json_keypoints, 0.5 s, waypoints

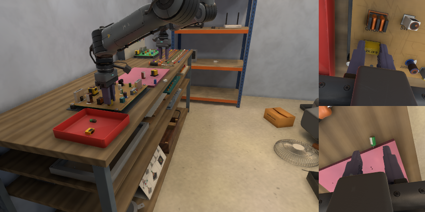R 351 -416 848, 0 0 -100, -100 5 0, 39. L 263 266 808, 2 0 -100, 18 -98 1, 25. Base. Camera -276 832 1127, 43 -80 -43, -89 -46 -3
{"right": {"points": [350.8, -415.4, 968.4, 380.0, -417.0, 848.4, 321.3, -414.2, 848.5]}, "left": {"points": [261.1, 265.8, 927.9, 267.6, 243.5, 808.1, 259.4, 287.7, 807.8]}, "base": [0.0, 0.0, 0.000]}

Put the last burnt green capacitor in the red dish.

{"right": {"points": [350.2, -415.8, 966.4, 376.4, -417.2, 846.3, 323.6, -414.7, 846.4]}, "left": {"points": [260.9, 266.0, 931.5, 268.5, 237.1, 811.8, 258.0, 294.0, 811.4]}, "base": [0.1, 0.0, 0.000]}
